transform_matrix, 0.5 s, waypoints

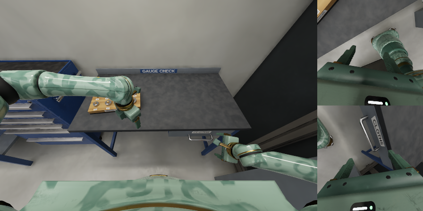R 305 -330 861, 47 0 -88, 87 -18 46, 100. L 373 129 1007, -1 0 -100, -65 -76 0, 80. Base. Head 0 52. Camera 114 0 1455, 62 0 -79, 0 -100 0
right matrix: 0.157 0.867 0.473 0.305 0.984 -0.180 0.004 -0.330 0.088 0.465 -0.881 0.861; gripper: 0.100
left matrix: 0.760 -0.649 -0.007 0.373 -0.649 -0.760 0.001 0.129 -0.006 0.004 -1.000 1.007; gripper: 0.080
base: 0.000 0.000 0.000
head: -0.001 0.906

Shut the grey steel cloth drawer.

done
